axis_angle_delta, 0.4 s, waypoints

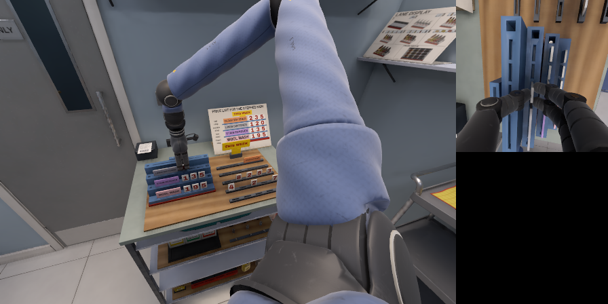R 693 -461 1002, 11 -7 -99, -83 55 -13, 0, tips 0 -12 176, 15 11 177, -15 11 178. Base. Head -51 33. Camera 111 -77 1515, 52 -65 -55, -78 -62 0

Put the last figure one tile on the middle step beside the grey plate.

position: -0.2 0.1 0.0; thumb: 0.0 0.1 0.0; index: 0.0 0.0 0.0; middle: 0.0 0.0 0.0
base: 0.0 0.0 0.0
